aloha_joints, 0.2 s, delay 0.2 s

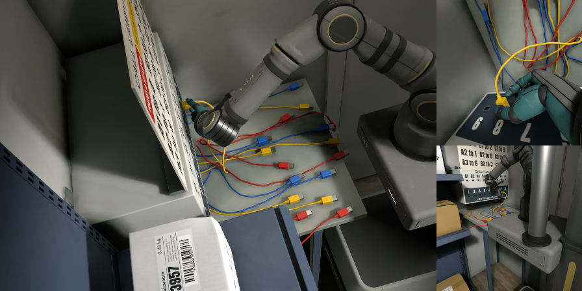R joints 38 49 41 90 -96 63 -68, 569 -239 985, 40 -91 -4, -4 3 -100, 12, tips 16 24 104, 14 59 105, 5 37 56. Torso joints 578. Base. Camera 509 484 1883, 2 -55 -84, -96 23 -17
[0.671, 0.852, 0.722, 1.571, -1.672, 1.108, -1.181, 0.15, 0.016, 0.024, 0.104, 0.014, 0.059, 0.105, 0.005, 0.037, 0.056, 0.578, 0.000, 0.000, 0.000]

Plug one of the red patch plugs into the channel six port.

[0.721, 0.684, 0.760, 1.831, -1.643, 1.107, -1.047, 0.17, 0.013, 0.021, 0.105, 0.013, 0.059, 0.105, 0.005, 0.036, 0.061, 0.578, 0.000, 0.000, 0.000]
